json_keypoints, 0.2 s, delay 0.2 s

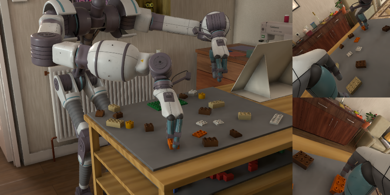R 971 -192 38, 0 0 -100, 87 -49 0, 31, tips 21 22 153, 22 93 155, 9 54 93. L 764 239 138, 0 -1 -100, -88 48 0, 22, tips 22 -29 153, 22 -88 154, 8 -54 93. Base. Camera 1788 -887 546, -77 55 -32, 59 81 -2
{"right": {"points": [970.6, -192.3, 157.8, 948.6, -179.6, 37.8, 992.5, -204.5, 37.8], "thumb": [21.4, 22.4, 153.2], "index": [21.7, 92.5, 154.9], "middle": [8.5, 54.1, 92.5]}, "left": {"points": [764.4, 240.8, 258.2, 745.5, 249.2, 138.1, 782.3, 229.3, 138.2], "thumb": [21.6, -28.8, 153.4], "index": [22.2, -88.0, 154.4], "middle": [8.3, -54.1, 92.9]}, "base": [0.0, 0.0, 0.000]}

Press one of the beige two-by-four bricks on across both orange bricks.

{"right": {"points": [971.1, -191.7, 157.9, 957.8, -183.8, 37.9, 984.5, -198.9, 37.9], "thumb": [22.7, 36.4, 151.4], "index": [24.0, 75.9, 152.1], "middle": [8.5, 54.1, 90.0]}, "left": {"points": [787.8, 217.4, 206.0, 766.5, 221.7, 86.1, 807.5, 211.9, 85.9], "thumb": [21.7, -28.4, 153.5], "index": [21.8, -88.2, 154.4], "middle": [8.3, -54.1, 93.0]}}
